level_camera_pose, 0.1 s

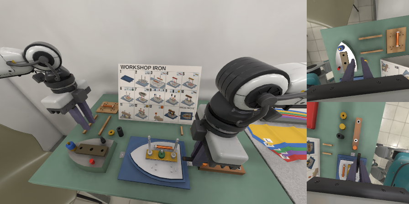R 132 331 133, -1 100 0, -10 0 -99, 11. L -263 331 268, 4 100 -2, 11 1 99, 24. Base. Camera 444, 0 63 78, 100 0 0
R533583283499600500490500401011 L434583317504600498511501599024 B500500500

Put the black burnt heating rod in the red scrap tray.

R545583289500600500490500401000 L433583330505600499511500599024
